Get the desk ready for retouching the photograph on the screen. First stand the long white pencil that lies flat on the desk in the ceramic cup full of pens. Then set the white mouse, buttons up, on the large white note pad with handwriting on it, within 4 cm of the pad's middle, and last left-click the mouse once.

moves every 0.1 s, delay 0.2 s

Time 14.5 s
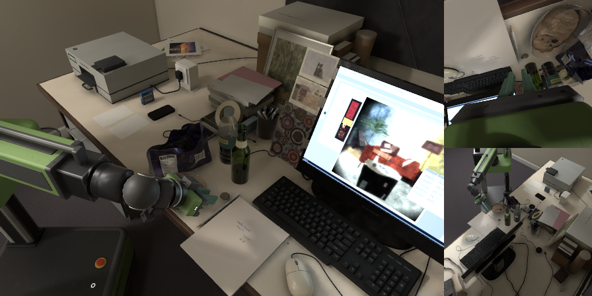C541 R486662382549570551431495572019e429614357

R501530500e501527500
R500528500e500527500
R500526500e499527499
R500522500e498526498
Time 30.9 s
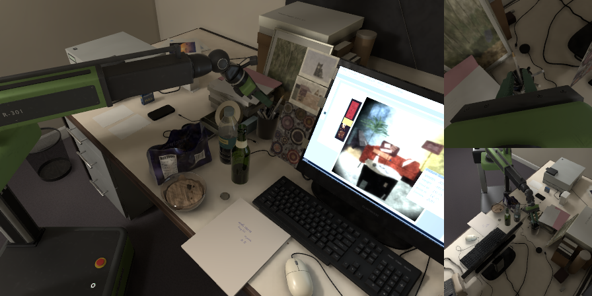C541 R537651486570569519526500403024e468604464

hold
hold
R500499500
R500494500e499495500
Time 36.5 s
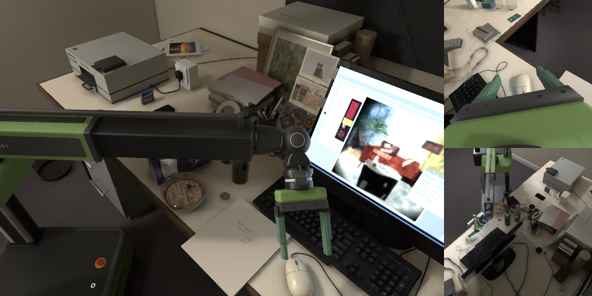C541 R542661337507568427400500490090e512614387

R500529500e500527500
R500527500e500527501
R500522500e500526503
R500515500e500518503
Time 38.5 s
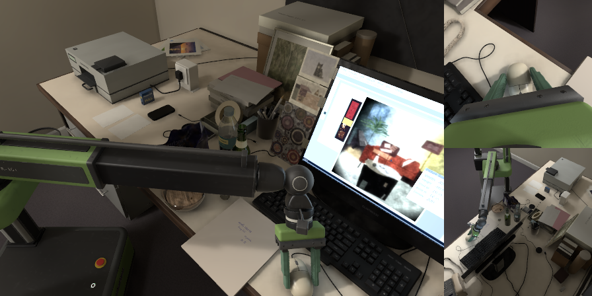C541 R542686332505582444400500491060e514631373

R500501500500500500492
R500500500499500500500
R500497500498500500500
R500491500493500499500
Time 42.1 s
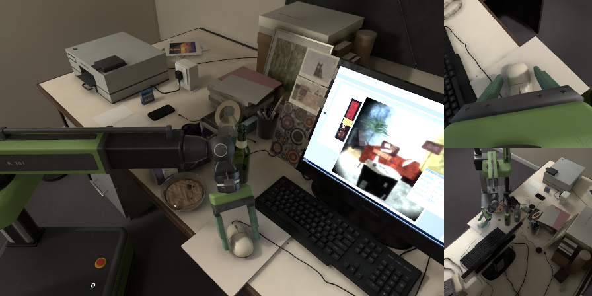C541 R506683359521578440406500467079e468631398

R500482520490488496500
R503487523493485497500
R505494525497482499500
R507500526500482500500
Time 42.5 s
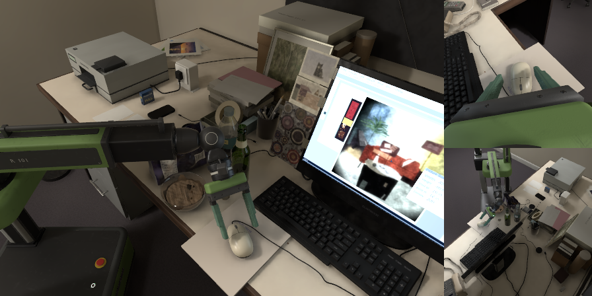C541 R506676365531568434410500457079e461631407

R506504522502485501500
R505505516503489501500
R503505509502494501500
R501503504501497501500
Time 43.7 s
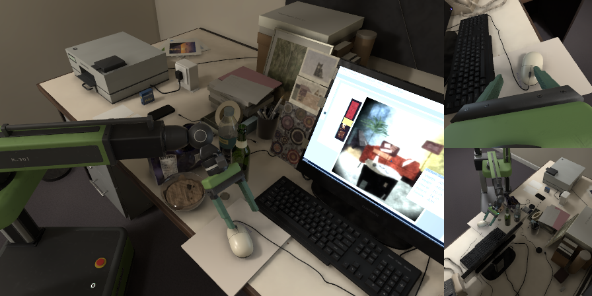C541 R509678375545570445423500437079e454631410

R500504500502500501500
R500504500502500501500
R501504500501500502500
R501504500502500502500
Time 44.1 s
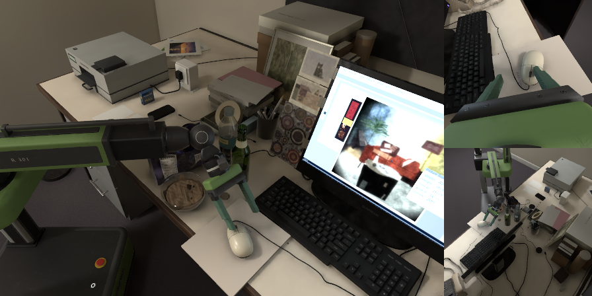C541 R509679375544572446423500437079e455631409

R500500500500500500500
hold
hold
hold
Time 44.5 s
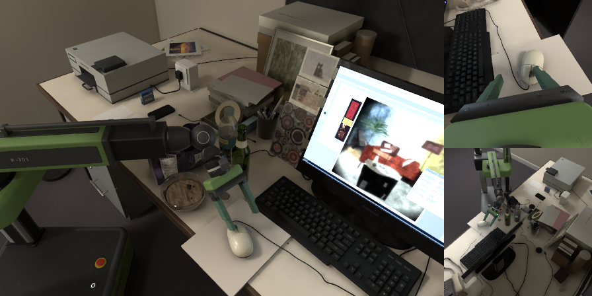C541 R509679375543573446423499437079e456631409

hold
hold
R500495500498500498500
R500491501496500496500
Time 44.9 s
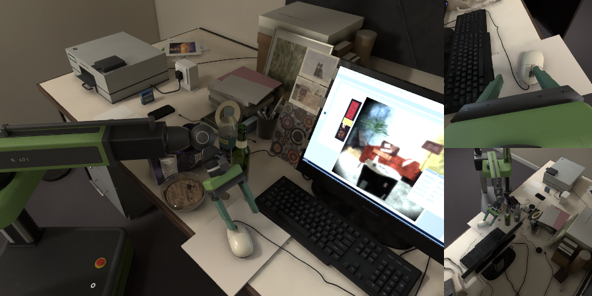C541 R509679375544572446423500437079e455631409

R500487501495500495500
R500487501495500495500
R500491500
R500495500498500498500
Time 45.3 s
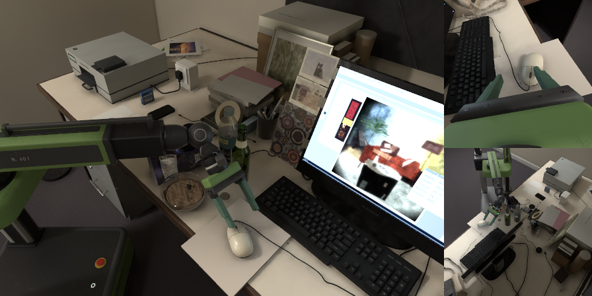C541 R509676375547568443423500437079e453631411

hold
hold
hold
hold
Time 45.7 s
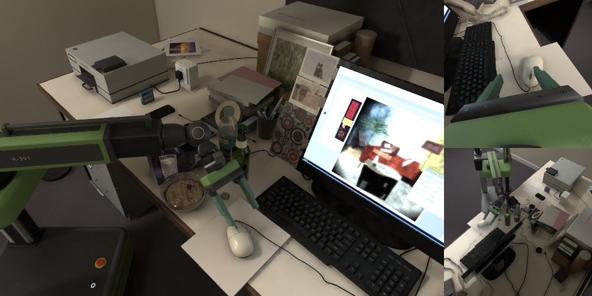C541 R509674375548565441423501437079e452631412

R500495500e500495500
R500487500e500487500
R500478500e500479500
R500470500e499475501
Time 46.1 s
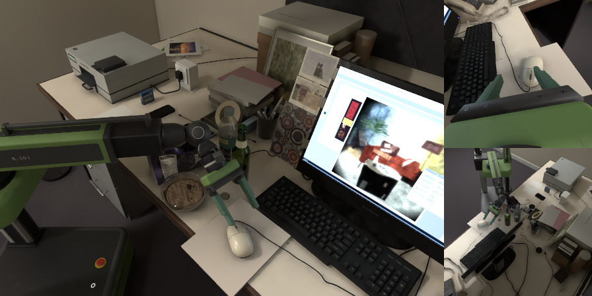C541 R509673375548565441423500437079e452630412

R500466500e498473502
R500468500e499473501
R500470500e500473500
R500476500e502473498
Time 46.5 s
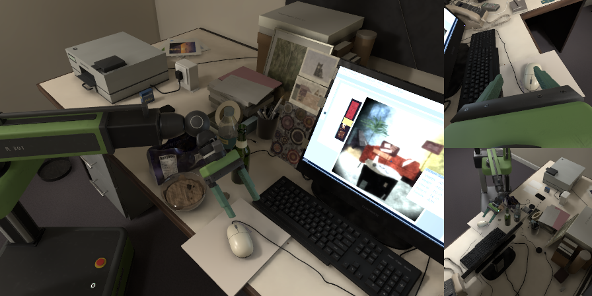C541 R509663375549564441423500437079e452622412

R500484500e502480498
hold
hold
hold
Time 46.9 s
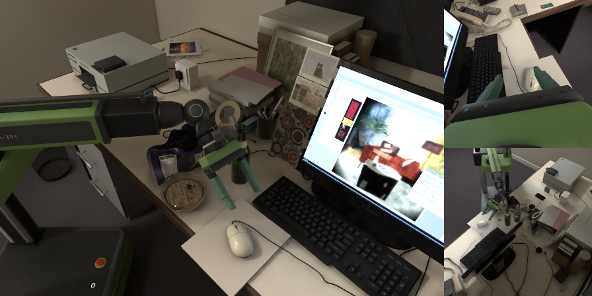C541 R509656375548565441423501437079e452612412

hold
hold
hold
hold
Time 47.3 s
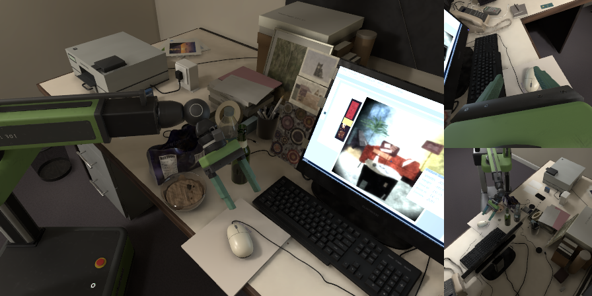C541 R509656375548565441423500437079e452612412

hold
hold
hold
hold
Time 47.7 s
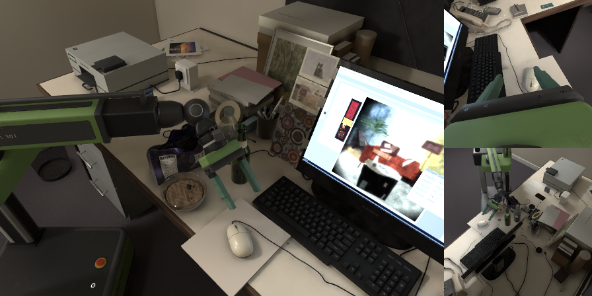C541 R509656375548565441423500437079e452612412

hold
hold
hold
hold
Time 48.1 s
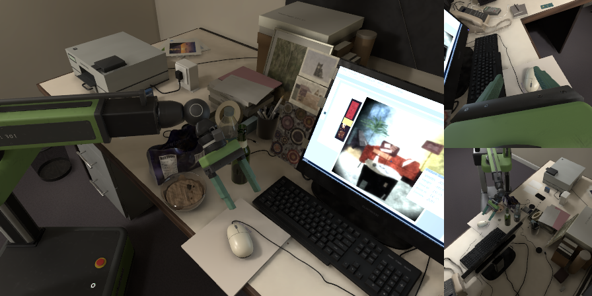C541 R509656375548565441423500437079e452612412

hold
hold
hold
hold
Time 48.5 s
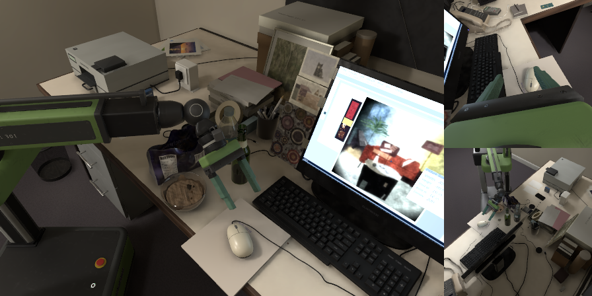C541 R509656375548565441423500437079e452612412

done
